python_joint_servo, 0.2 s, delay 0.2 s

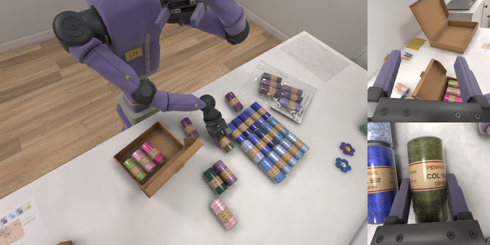R joints 64 -16 -85 45 19 -57 -99, 472 127 23, 65 11 -76, 0 -99 -14, 42. L joints 84 35 -27 141 -114 72 23, 305 -2 464, 57 -82 -7, -78 -51 -35, 68. Torso joints 310. Camera 587 -216 678, -36 35 -87, 60 80 8
right.servo_j([1.111, -0.276, -1.487, 0.781, 0.326, -0.994, -1.720])
right.gripper.move(0.042)
left.servo_j([1.465, 0.609, -0.467, 2.453, -1.988, 1.248, 0.406])
left.gripper.move(0.068)
torso.move(0.310)

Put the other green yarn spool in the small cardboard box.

right.servo_j([1.158, -0.186, -1.455, 1.027, 0.354, -1.162, -1.714])
right.gripper.move(0.032)
left.servo_j([1.467, 0.607, -0.468, 2.454, -1.989, 1.250, 0.408])
